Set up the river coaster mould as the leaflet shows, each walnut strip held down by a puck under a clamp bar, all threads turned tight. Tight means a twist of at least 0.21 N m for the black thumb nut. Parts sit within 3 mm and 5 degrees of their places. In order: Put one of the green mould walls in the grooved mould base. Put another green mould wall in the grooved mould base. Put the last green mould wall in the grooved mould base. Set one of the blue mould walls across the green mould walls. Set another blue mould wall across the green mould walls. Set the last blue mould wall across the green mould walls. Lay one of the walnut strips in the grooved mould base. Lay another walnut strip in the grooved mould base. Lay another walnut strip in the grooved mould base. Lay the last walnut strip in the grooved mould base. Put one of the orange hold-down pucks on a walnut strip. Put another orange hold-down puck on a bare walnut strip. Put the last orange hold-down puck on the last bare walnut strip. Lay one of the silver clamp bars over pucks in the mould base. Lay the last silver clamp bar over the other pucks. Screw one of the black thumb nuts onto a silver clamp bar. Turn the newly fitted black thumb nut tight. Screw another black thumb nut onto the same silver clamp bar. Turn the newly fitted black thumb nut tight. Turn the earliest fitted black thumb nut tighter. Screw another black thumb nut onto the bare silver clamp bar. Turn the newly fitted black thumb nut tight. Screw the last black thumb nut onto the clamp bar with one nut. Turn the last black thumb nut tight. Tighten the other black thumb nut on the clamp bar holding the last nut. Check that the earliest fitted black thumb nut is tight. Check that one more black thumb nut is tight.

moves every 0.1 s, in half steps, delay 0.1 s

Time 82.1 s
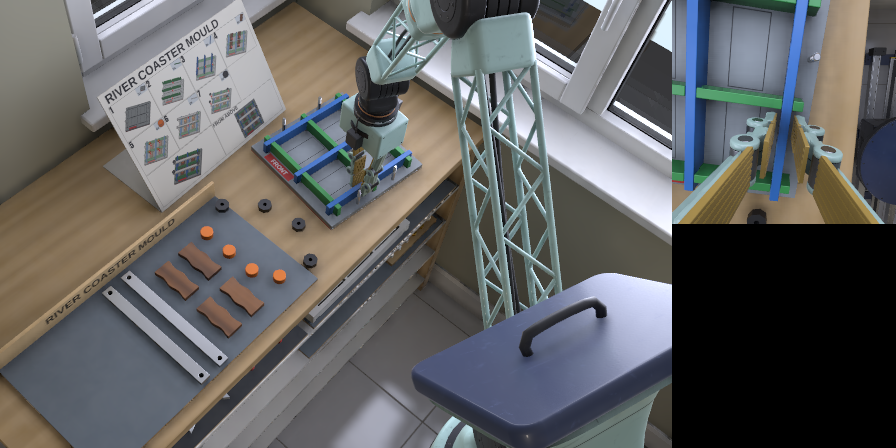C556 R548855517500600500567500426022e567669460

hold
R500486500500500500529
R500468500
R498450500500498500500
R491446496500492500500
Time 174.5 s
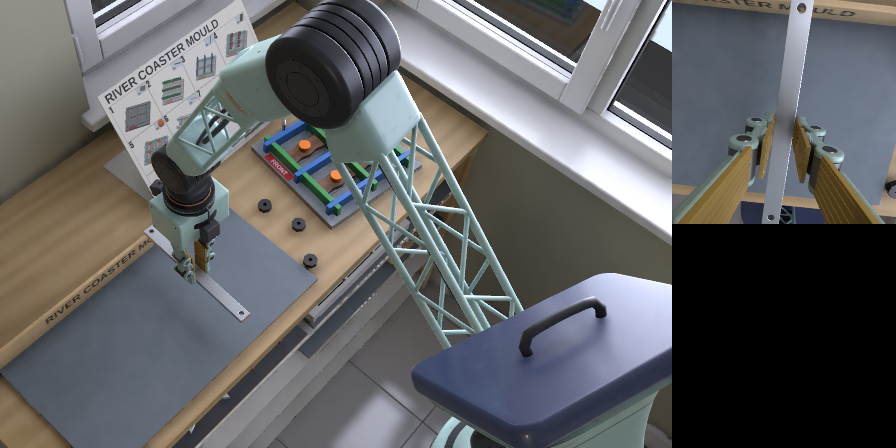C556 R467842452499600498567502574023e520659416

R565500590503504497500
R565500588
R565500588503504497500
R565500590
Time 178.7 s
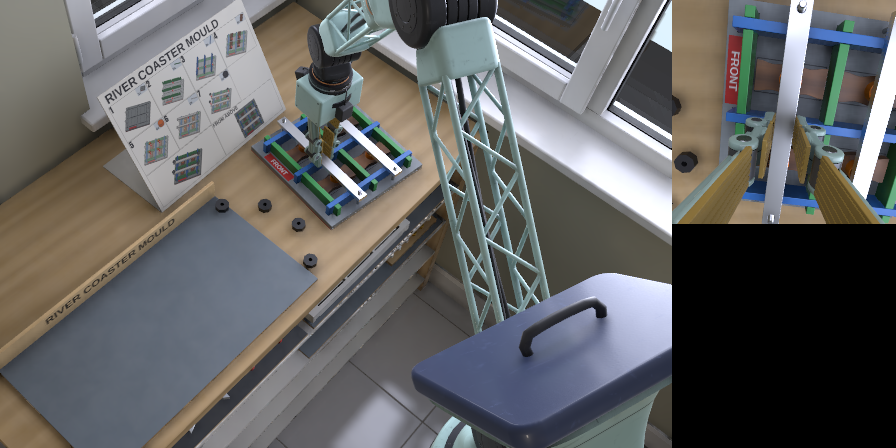C556 R525852533500600500574500567023e555677463

hold
R500500500
hold
hold
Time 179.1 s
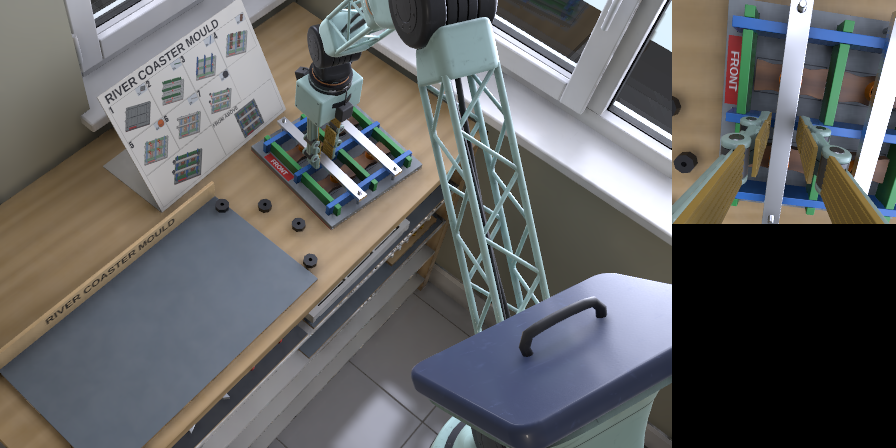C556 R525852533500600500574500567035e554677463

hold
R500488500500500500507
R499474496500502500500
R494468473500512500500
R486472448500522500500
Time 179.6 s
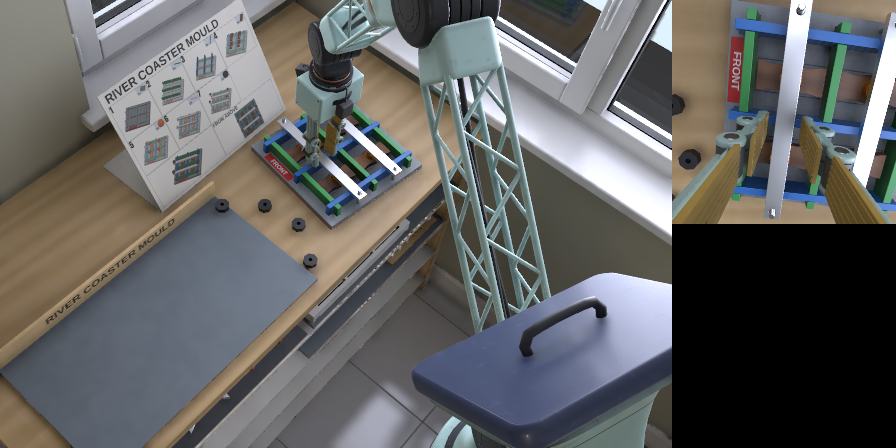C556 R525848531500600500576500565042e555673460

R478482423500530500500
R475492409500534500500
R472500404498534500500
R472502404498534500500
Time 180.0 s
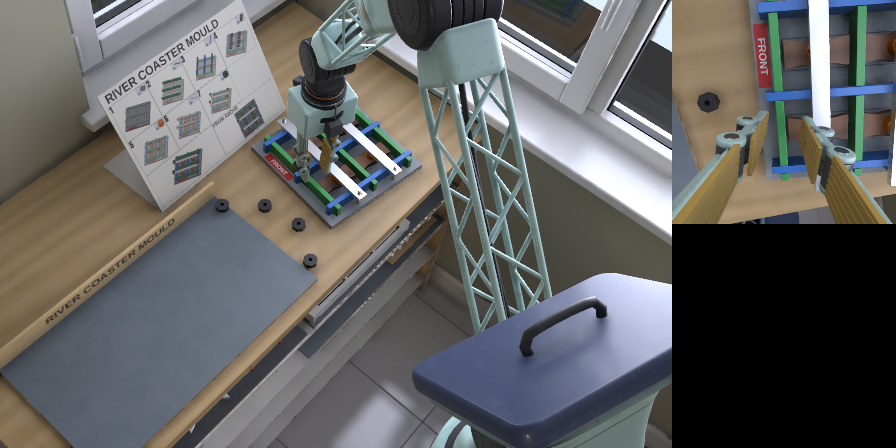C556 R520845516500600501588499548042e553667453

R475508409496532499500
R480514419496530499500
R484524436496524501500
R487530454496520501500
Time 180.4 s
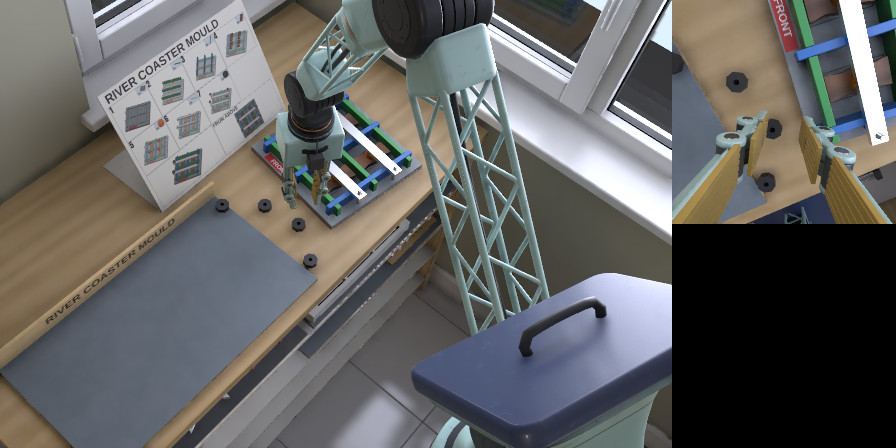C556 R515847497500600502597499526042e547662444

R492532475496514501500
R495526489496510501500
R499514496
hold
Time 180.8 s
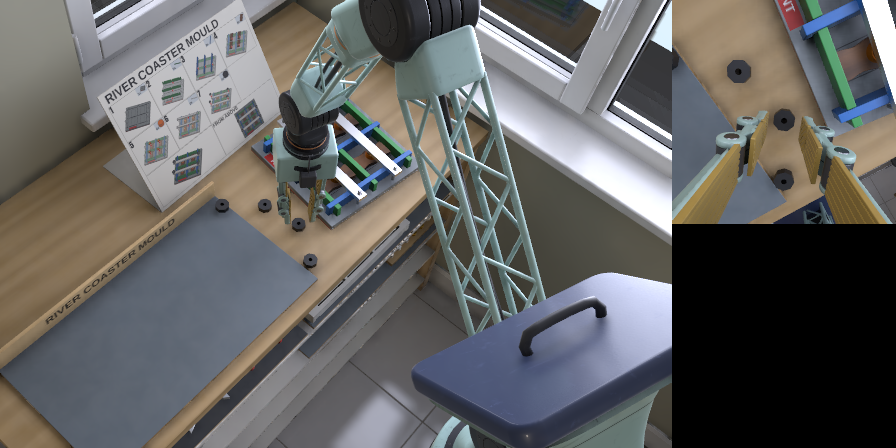C556 R514853492500600500599500516042e543665445

hold
R502510500
R502522500
R500534500
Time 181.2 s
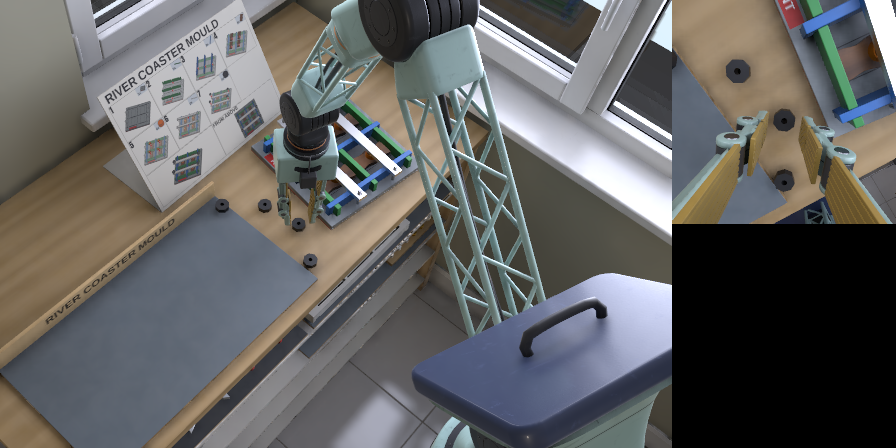C556 R514855492500600500599500516042e543665445

R500536500
R500530500
R500520500
R500510500
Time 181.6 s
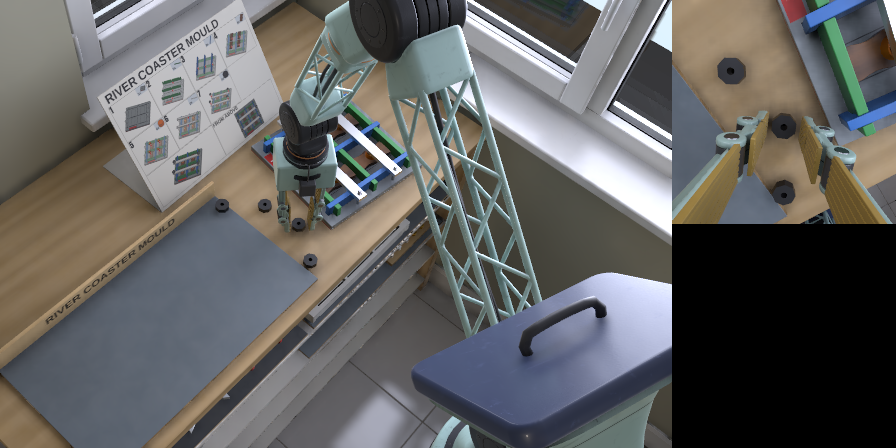C556 R514861492500600499599500517042e541670449

hold
hold
hold
R500500500500500500460
hold
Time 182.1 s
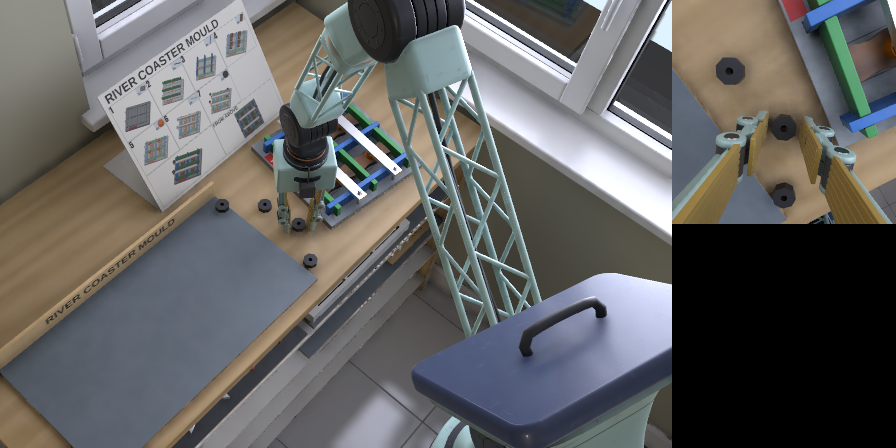C556 R514862493500600500599500517042e541671450

hold
hold
hold
hold
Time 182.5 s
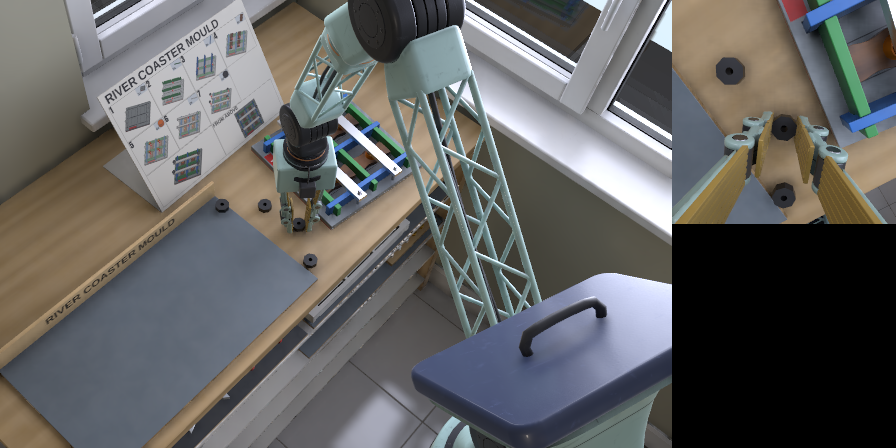C556 R514862492500600500599500517029e541671450

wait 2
R500486500
R500470502500506500500
R507446503500524500500
R514432507500546500500
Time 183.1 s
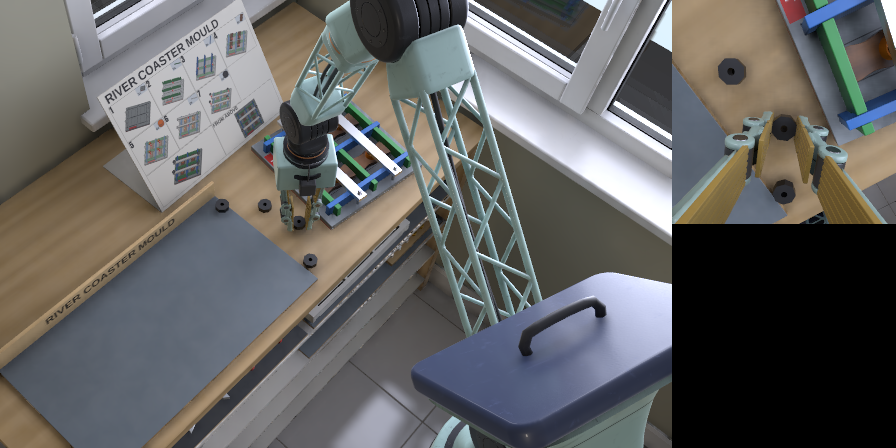C556 R514859493500600500599500515029e542669448

R537424516500560500500
R560434530498566500500
R579458540498568498500
R588478544498568498500
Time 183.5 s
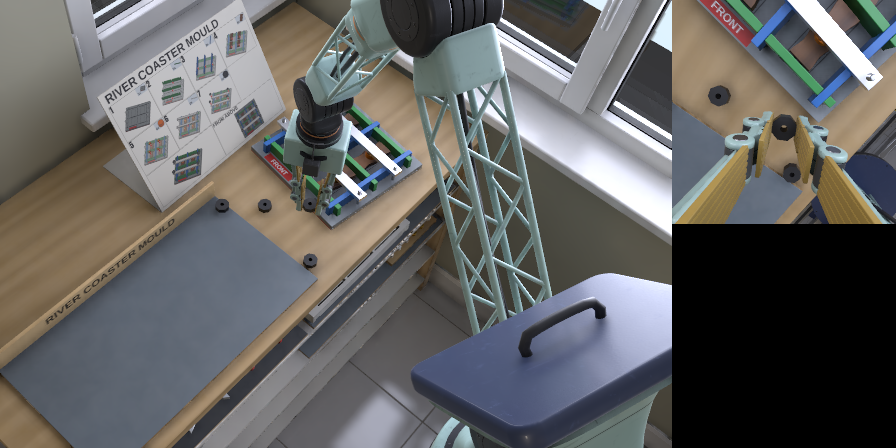C556 R521845496499600501597501475029e551659442

R586494544500564498500
R581500539500558498500
R567506532501548496500
R553510525501538496500
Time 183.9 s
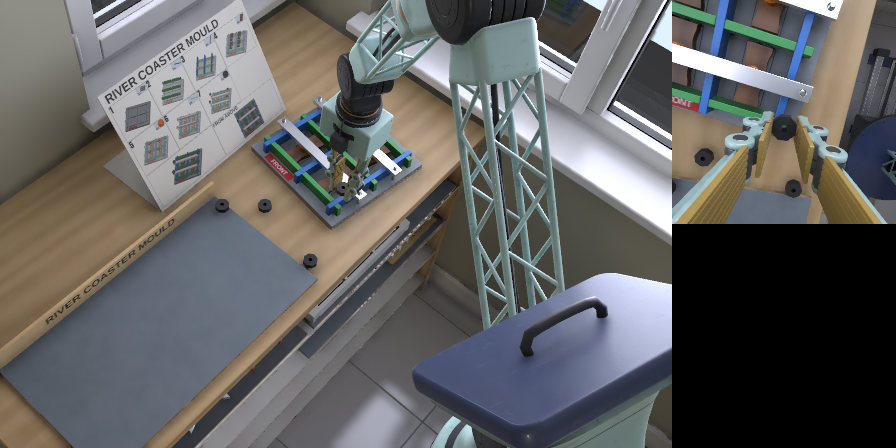C556 R541842506498600499572501430029e566658448

R534512515501526496500
R518514508502518498500
R507510505
R502504502502502498500
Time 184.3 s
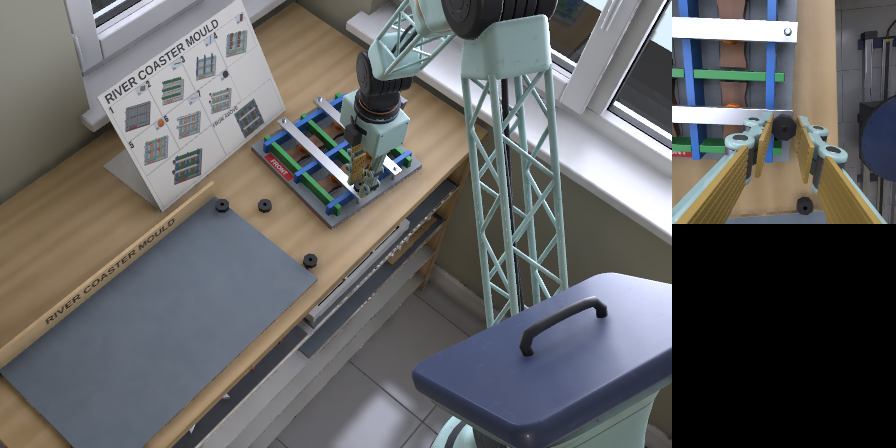C556 R547844509499600499559500419029e568659450

hold
hold
R498502500
R498506500
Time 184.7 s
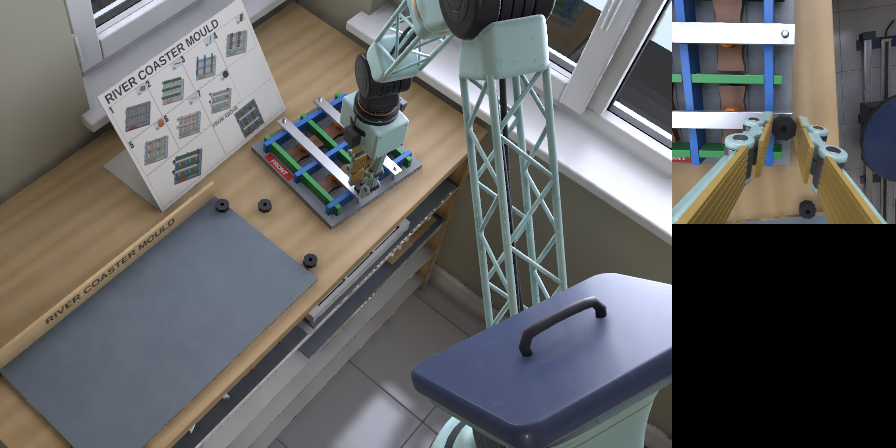C556 R547844509500600500558500418029e567660450

R498510500
R500510500
R500508500
R500508500
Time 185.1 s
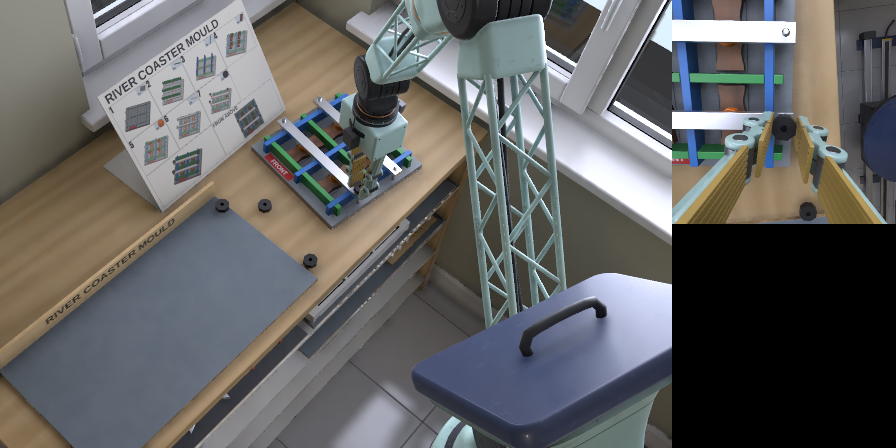C556 R547846509500600500558500418029e567661452

hold
hold
R500502500500534500500
R500502500500568500500
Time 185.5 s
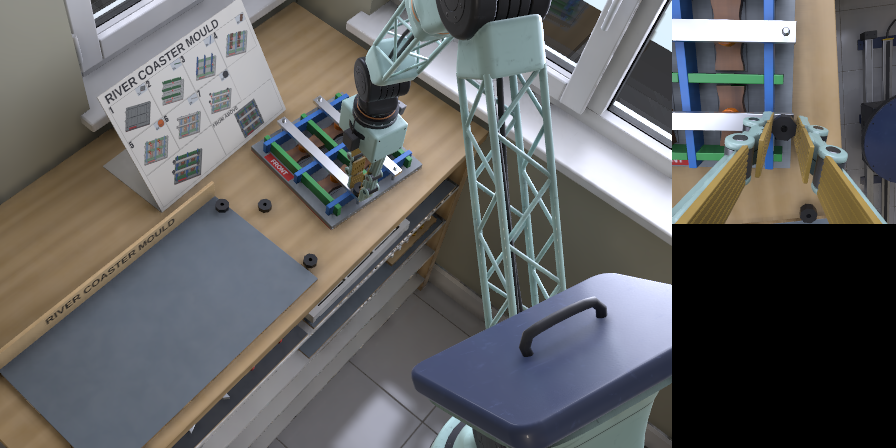C556 R547847509500600500558500418029e567661452

R500502500500582500500
R500502500500584500500
R500502500500584500500
R500502500500582500500
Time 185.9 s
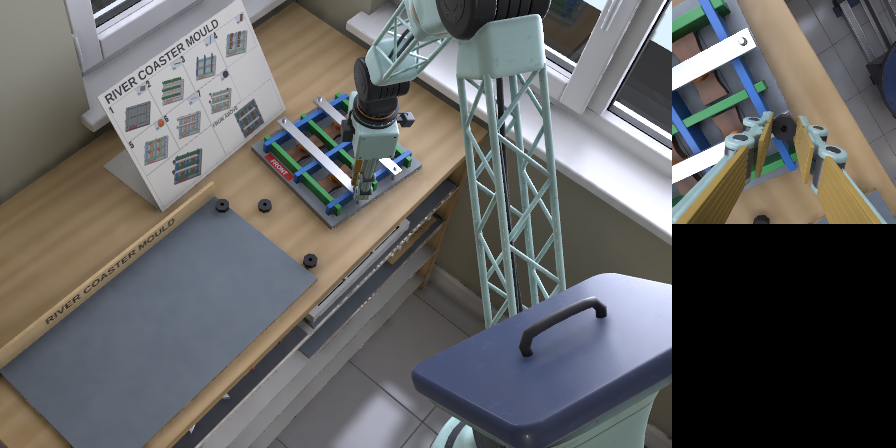C556 R547847509500600500499500400029e567661452

R500502500500582500500
R500502500500582500500
R500502500500582500500
R500502500500582500500
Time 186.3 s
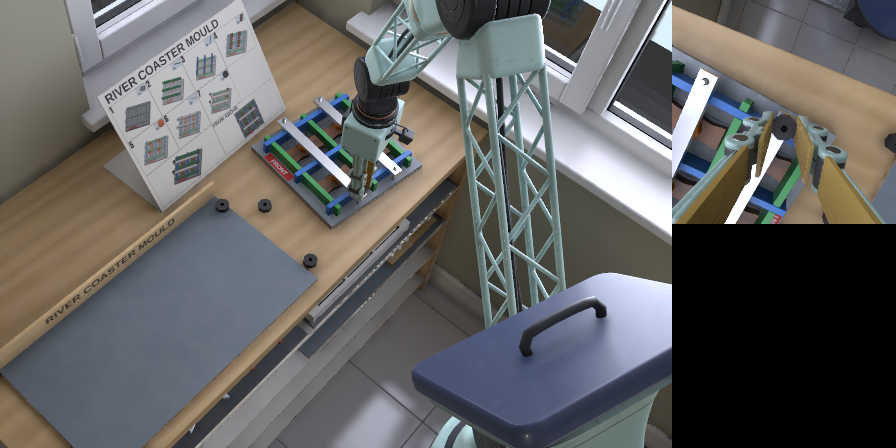C556 R547847509500600500442500419029e567661452

R500502500500564500500
R500502500500532500500
hold
hold
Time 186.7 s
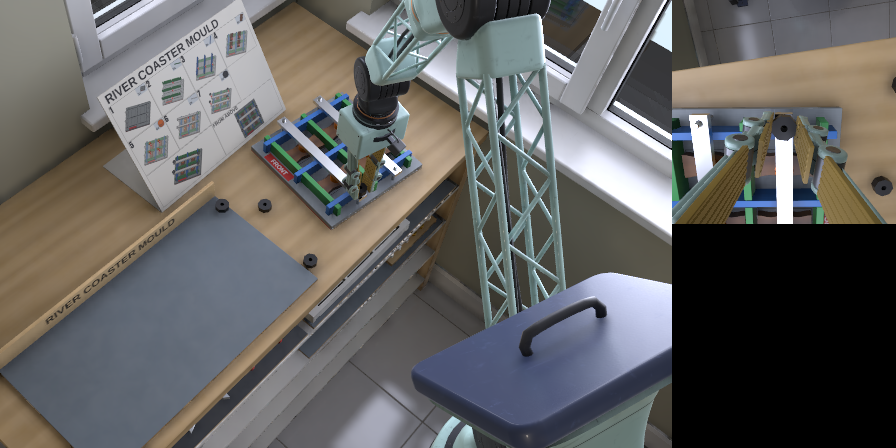C556 R547847509500600500416500445029e567661452

R500500500500500500500
hold
hold
hold
R500500500500500500510
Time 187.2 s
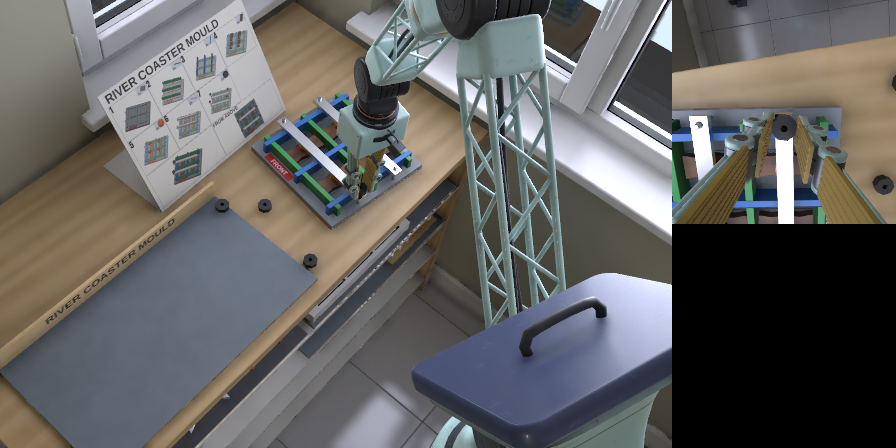C556 R547847509500600500416500445029e567661452

R500500500500500500509
hold
hold
R500500500500498500500
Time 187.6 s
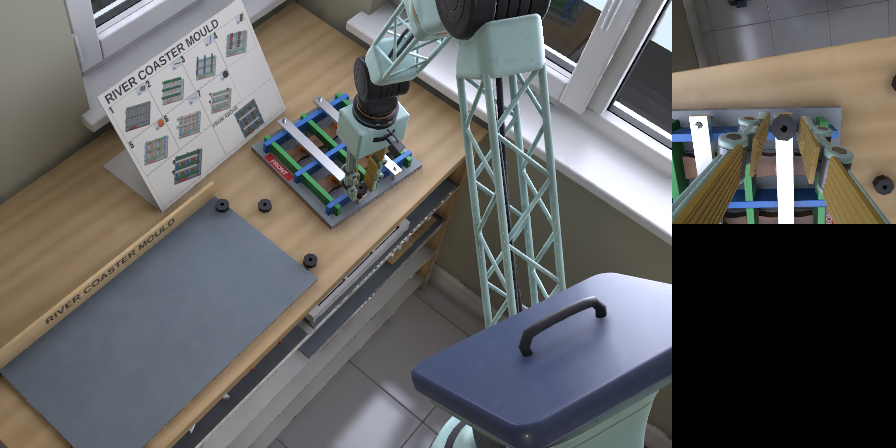C556 R547847509500600500416500445038e567661452

R500500500500472500500
R500502500500440500500
R500502500500420500500
R498502500500416500500
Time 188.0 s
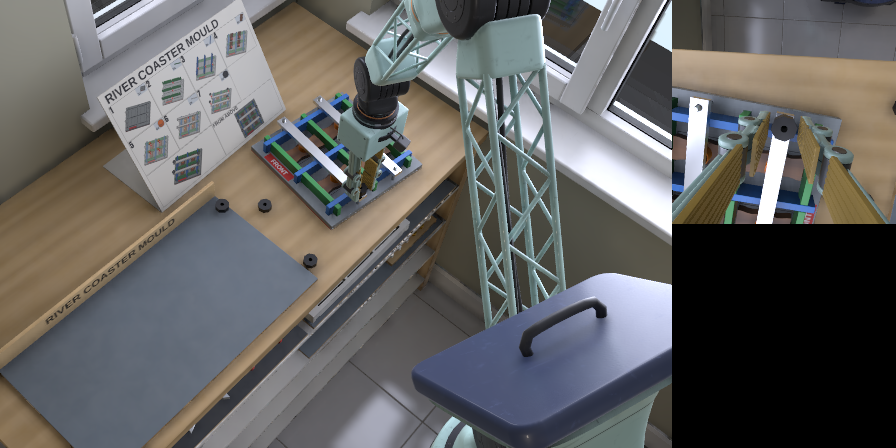C556 R547847509500600500441500419038e567661452

R500500498500416500500
R500500500500418500500
R500500500500418500500
R500500500500418500500
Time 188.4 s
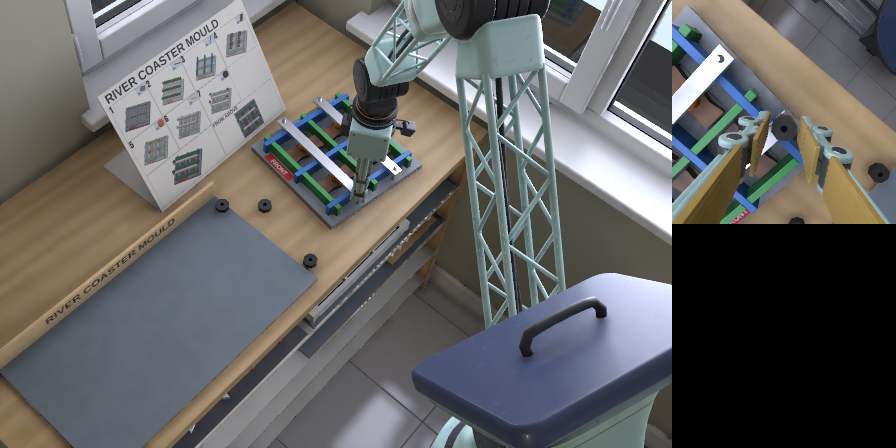C556 R547847509500600500491500400038e567661452

R500500498500416500500
R500498500500416500500
R500500500500418500500
R502500500500418500500
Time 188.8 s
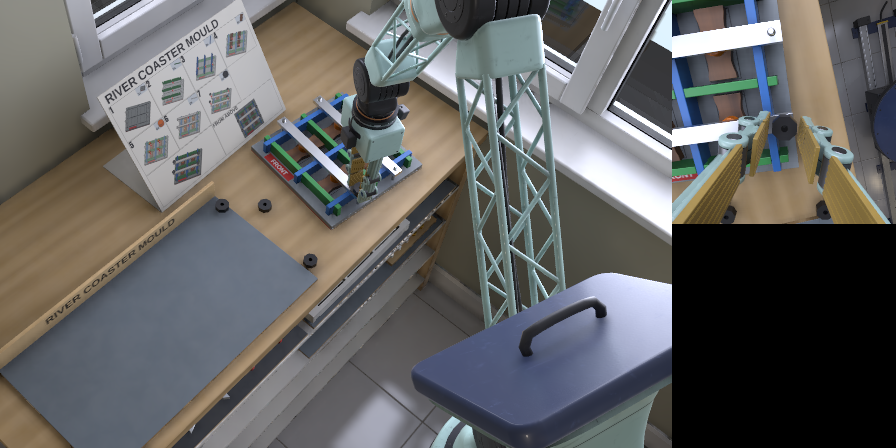C556 R547847509500600500557500418038e567661452

R502500500500418500500
R500500500500418500500
R500500500500418500500
R500500500500418500500
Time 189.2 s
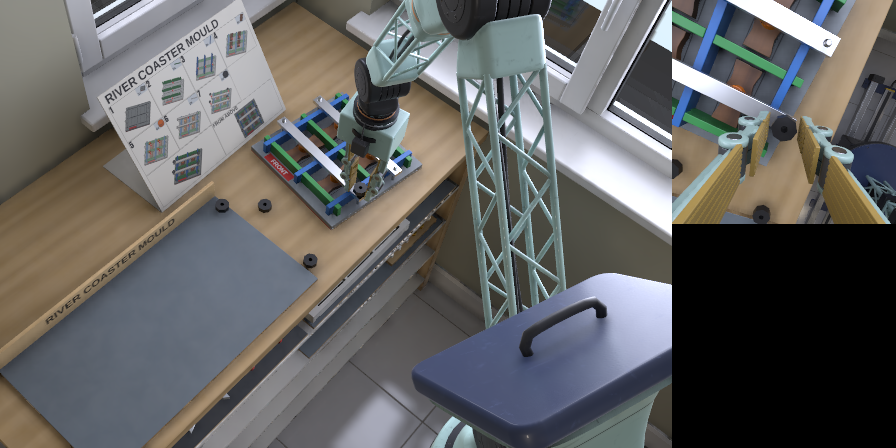C556 R547847509500600501591500459038e567661452

R500500500500418500500
R500500500500416500500
R500500500500416500500
R502500500500418500500
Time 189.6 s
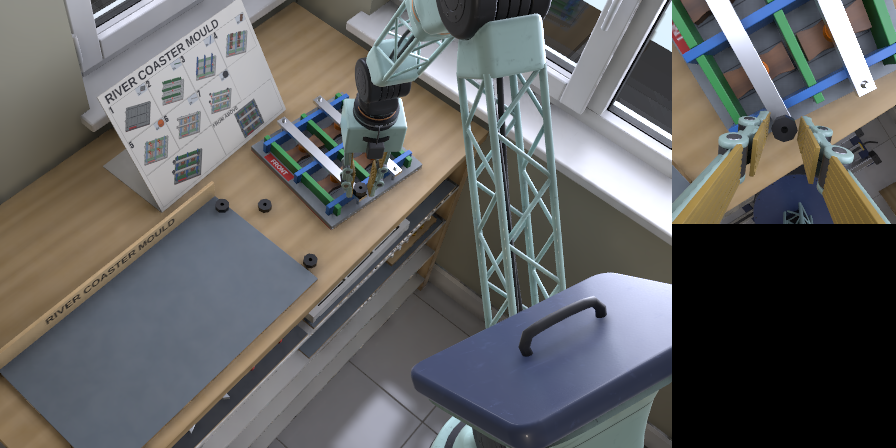C556 R547847509499600500596500527038e567661452

R500500500500418500500
R500500500500418500500
R500500500500418500500
R500500500500418500500
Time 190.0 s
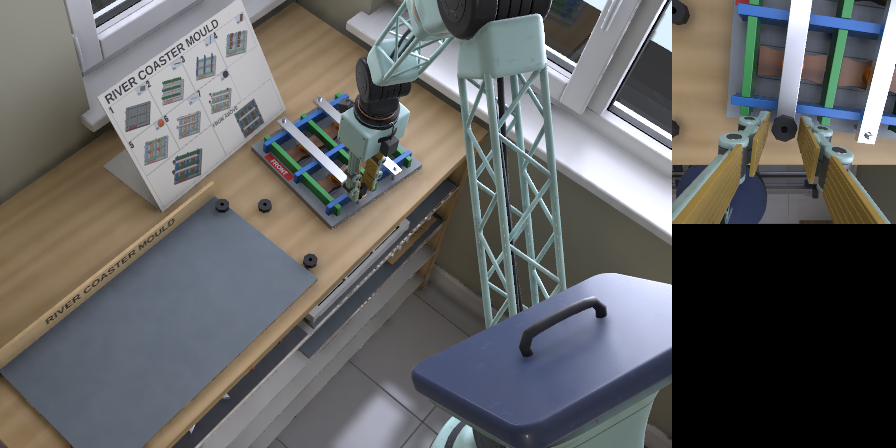C556 R547847509499600500569501572038e567661452

R500500500500418500500
R500500500500416500500
R500500502500416500500
R500500502502418500500
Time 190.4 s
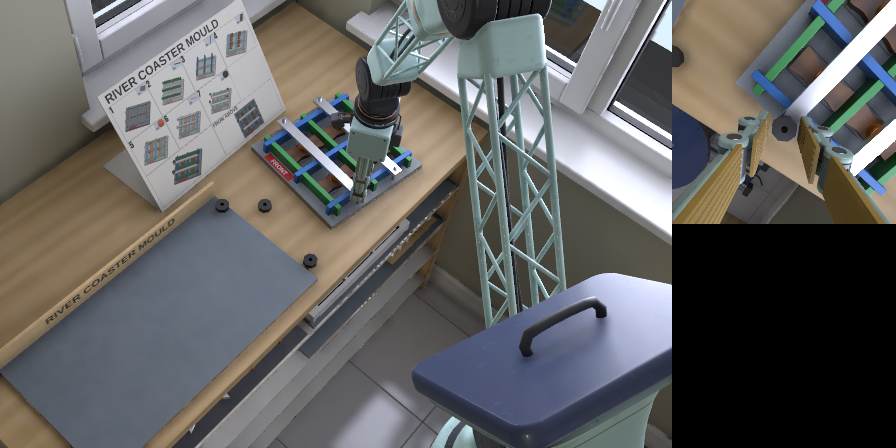C556 R547847509499600499506501600038e567661452

R500500500502418500500
R500500500500418500500
R500500500500418500500
R500500500500418500500
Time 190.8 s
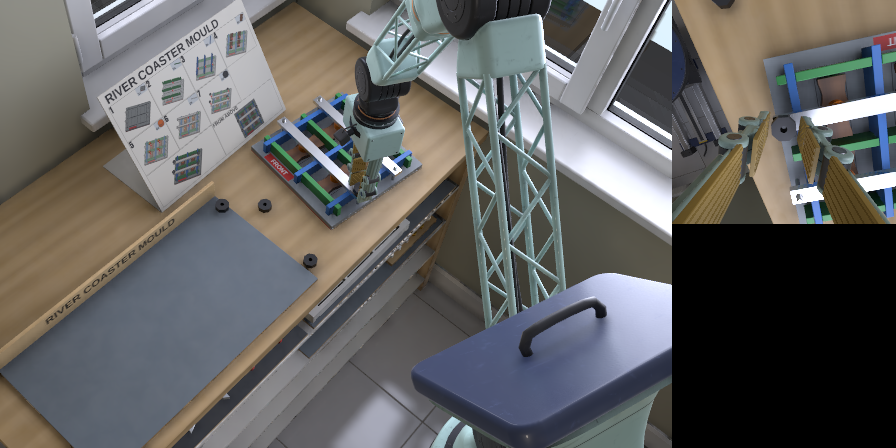C556 R547847509500600500448500585038e567661452

R500500500500418500500
R500500500500416500500
R500500500500418500500
R498500500500426500500
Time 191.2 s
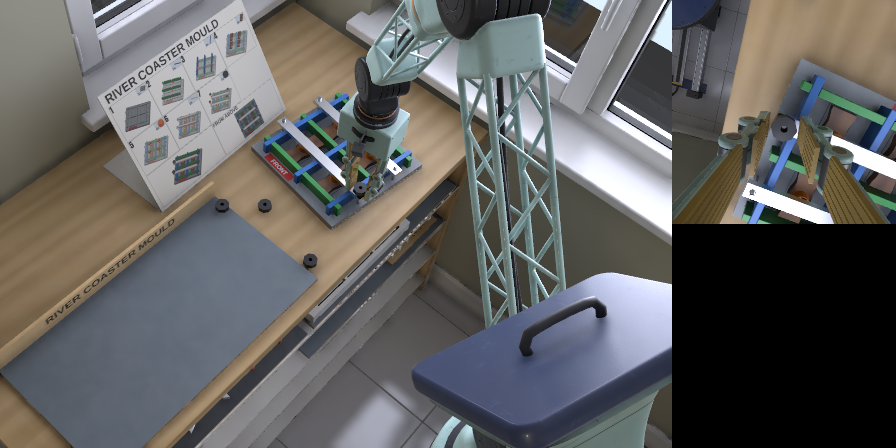C556 R547847509500600500411500546038e567661452

R498500500500454500500
R500500500
hold
hold
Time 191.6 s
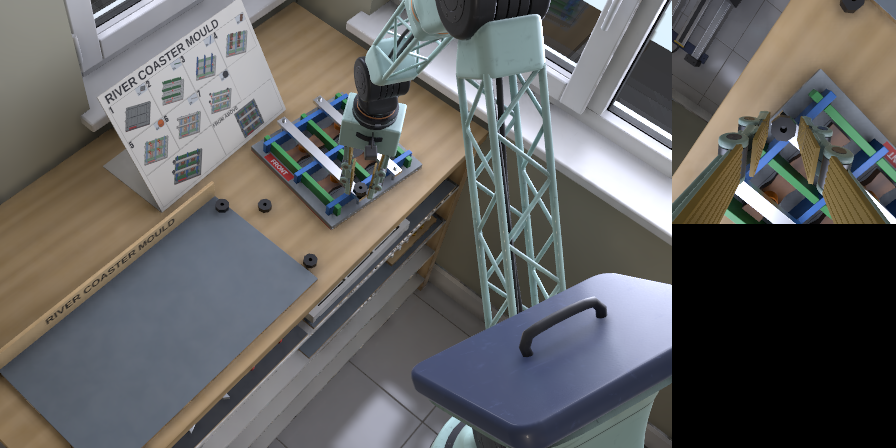C556 R547847509500600500402500520038e567661452

R500500500500502500484
hold
R500500500500500500500
hold
